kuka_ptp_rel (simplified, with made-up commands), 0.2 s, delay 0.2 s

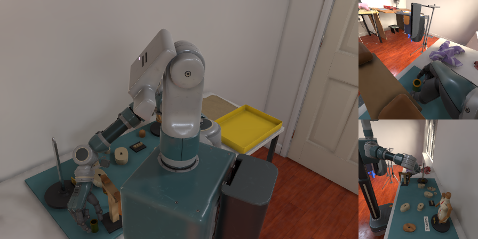R joints 82 47 -117 98 135 -50 -57, 369 -77 46, -48 3 -88, 5 100 1, 25, tips 15 19 124, 15 73 125, 6 44 74, -10 40 66, -21 39 59. Torso joints 727. Base. Camera -131 436 891, 33 -78 -54, -90 -42 5

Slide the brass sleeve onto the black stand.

GRIP(15.6)
SET_thumb({thumb_x 0.1, thumb_y 2.3, thumb_z 0.0})
SET_index({index_x 0.0, index_y -2.8, index_z 0.0})
